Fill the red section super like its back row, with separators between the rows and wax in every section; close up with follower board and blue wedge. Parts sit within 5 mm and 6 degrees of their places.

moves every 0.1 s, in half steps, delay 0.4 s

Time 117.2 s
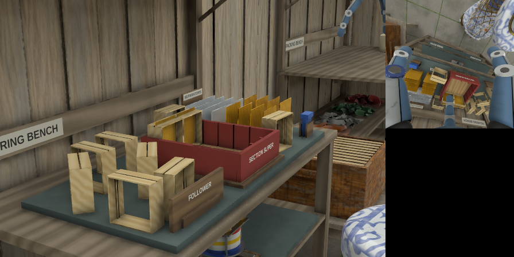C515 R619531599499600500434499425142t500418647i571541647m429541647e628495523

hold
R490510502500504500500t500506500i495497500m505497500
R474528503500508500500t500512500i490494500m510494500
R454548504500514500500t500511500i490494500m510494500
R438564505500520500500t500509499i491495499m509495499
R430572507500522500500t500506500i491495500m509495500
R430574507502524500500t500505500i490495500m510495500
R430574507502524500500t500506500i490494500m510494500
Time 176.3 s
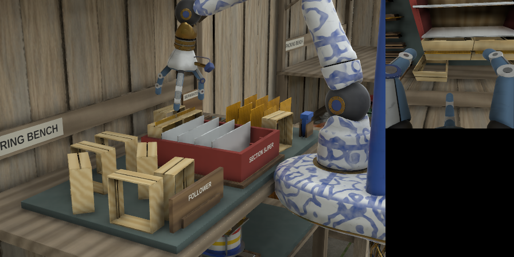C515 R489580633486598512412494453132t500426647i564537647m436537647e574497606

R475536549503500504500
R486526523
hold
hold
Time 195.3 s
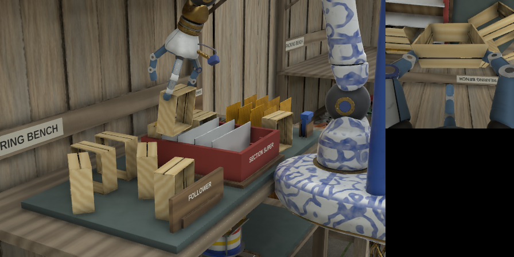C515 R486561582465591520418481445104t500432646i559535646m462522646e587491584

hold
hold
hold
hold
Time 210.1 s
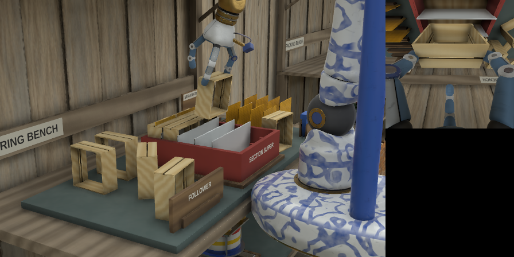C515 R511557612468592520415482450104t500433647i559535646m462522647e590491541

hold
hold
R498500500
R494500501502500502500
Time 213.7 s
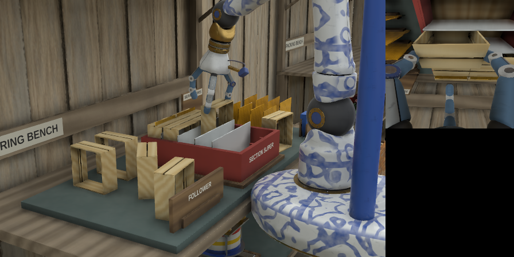C515 R511580620480597515413490451104t500433647i560536646m462522647e577490557

R500504500t500498500i502500500
Rt500497500i502500500m497502500
Rt500495499i505502500m494504500
Rt500493500i508504501m485509500
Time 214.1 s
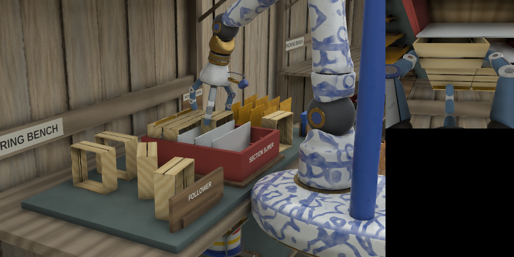C515 R511589621481597515413490452106t500432647i561537646m462521647e575490560

Rt500493500i507503501m478513500
Rt500498500m481511499
hold
Rt500502500i499499500
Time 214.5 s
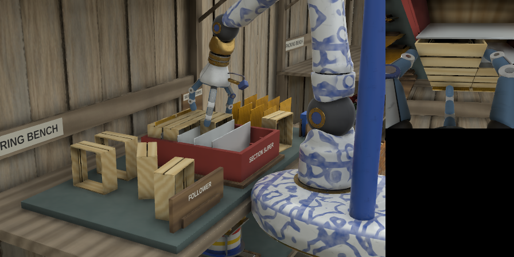C515 R511589621481597515413490452116t500427646i566539646m457525647e575490560

Ri497498500
Ri497498500m499501500
Ri497498500
Ri497498500
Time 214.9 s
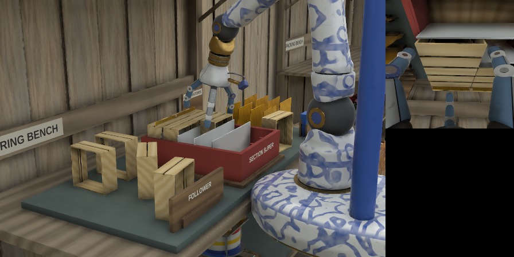C515 R511589621481597515413490452138t500424646i571541647m437536647e575490560

hold
R500496500t500501500m501499500
R497478496500498500500t500502501i498499501m503498501
R493460493500494500500t500506502i493496502m508495502
R480456481500486500500t500501500i499500500m502499500
R466466470500478500500t500503501i496498501m505497501
R454478460500470500500t500497499i503502498m496503499
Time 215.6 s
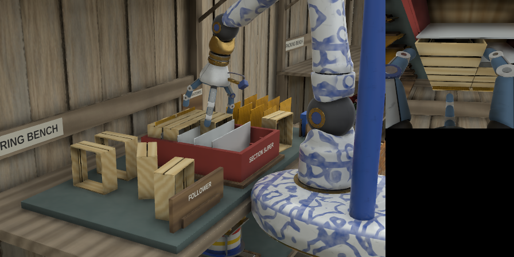C515 R511589621481597515413490452134t500425647i565537647m435537647e575490560

R446490453498466498500
R440498448498464498500
R433500443498462500500
R430500440498460502500
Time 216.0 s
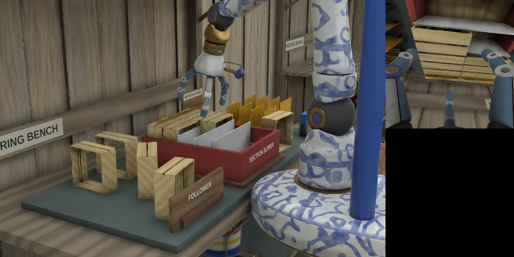C515 R506580616479597513420490441125t500429648i561535648m441534648e576490558

R429500438498460502500
R431502437498460500500
R432502439500460500500
R430502440500460500500
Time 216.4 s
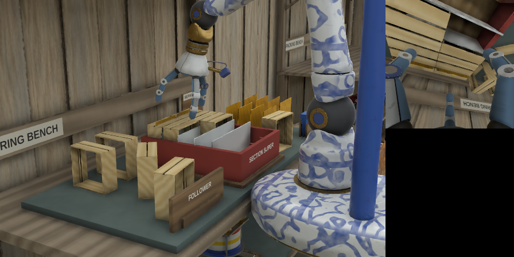C515 R493579604477597506438490422132t500426647i564537646m437537647e573490560

R430500440498460500500
R430500440498460502500
R429500438498460502500
R429500438498460500500
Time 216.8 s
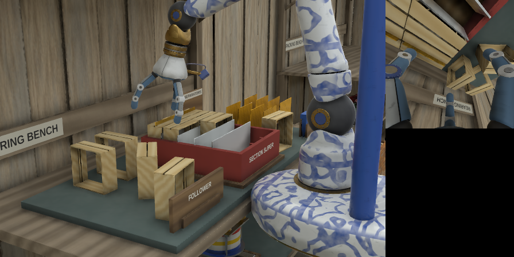C515 R478580591477597499463490408132t500426647i564537646m436537647e566492563

R430502440498460500500
R430502440498460502500
R429500438498462502500
R429500438498462500500
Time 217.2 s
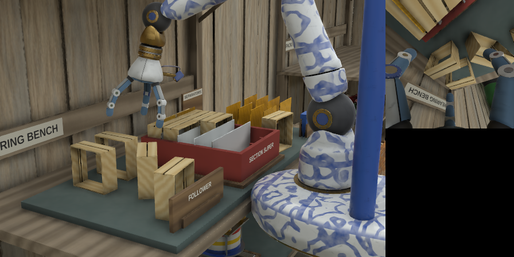C515 R464580578478597491491489401132t500426647i564537646m436537647e555495567

R432502441498462500500
R442508450498466502500
R451514456498472502500
R461526465500484502500
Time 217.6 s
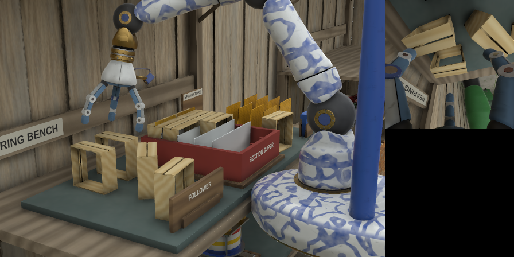C515 R451580566481597485517488402132t500426647i564537646m436537647e542502571

R469534473
R481524485
hold
hold
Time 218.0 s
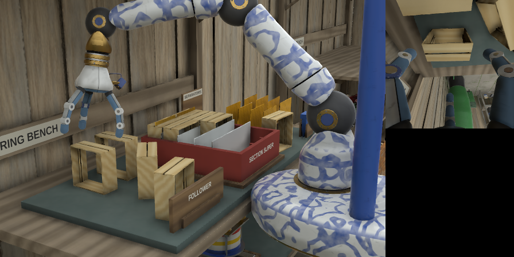C515 R437582554486597480542487410132t500426647i564537646m436537647e528512571

hold
hold
R500506500498500500500
R500512500
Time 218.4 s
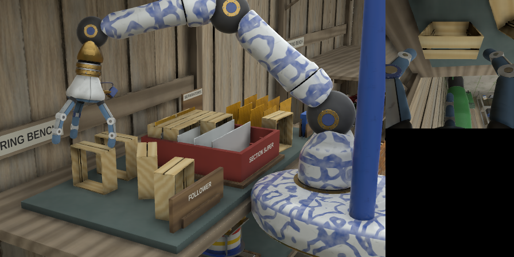C515 R434587551486597480543488410132t500426647i564537646m436537647e523516570

R500520500
R500522500
R500520500
R500516500t500504500i497498500m502499500
R502510500t500510500i492495500m506496500
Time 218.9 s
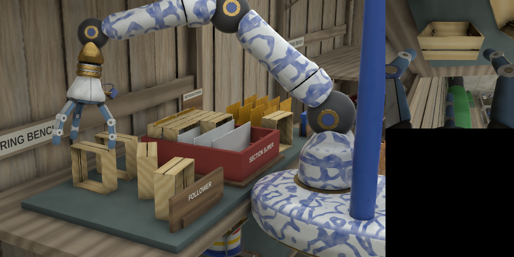C515 R434588551486597479543487411132t500426647i564537646m436537647e523516570

Rt500512500i489494500m510494500
R500500502t500504500i500499500m509494500
Rt500495500i501499501m510494500
Rt500495500m510494500
